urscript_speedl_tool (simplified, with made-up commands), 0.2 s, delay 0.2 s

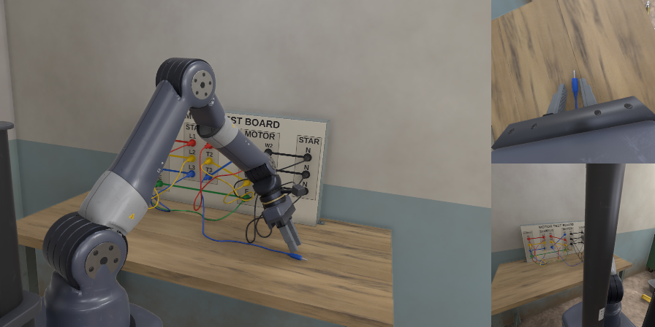R 155 461 962, 46 87 -18, -36 0 -93, 28. Base. Camera 503, 1 25 97, 100 -5 0

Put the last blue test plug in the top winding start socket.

speedl(in_tool([-0.013, 0.000, 0.026, 0.00, 0.00, 0.00]), a=5)
rq_move(190)
set_base([0.000, 0.000, 0.00])
